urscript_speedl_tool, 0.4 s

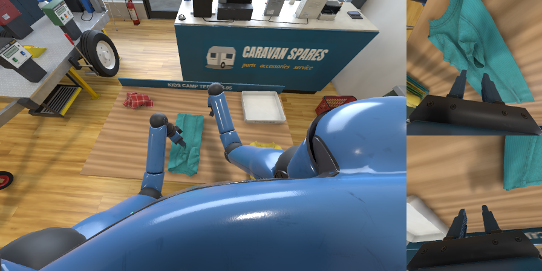R 88 700 570, 12 96 27, -99 9 12, 36. L -124 701 333, 30 95 2, -60 17 78, 36. Base. Head -18 62. Camera 808, 0 88 47, 100 0 0

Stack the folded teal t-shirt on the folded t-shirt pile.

speedl(in_tool([0.000, 0.000, 0.000, 0.00, 0.00, 0.00]), a=5) # right
rq_move(156) # right
speedl(in_tool([0.000, 0.000, 0.000, 0.00, 0.00, 0.00]), a=5) # left
rq_move(158) # left
set_base([0.119, 0.183, -0.557])
set_head([0.00, 0.00])
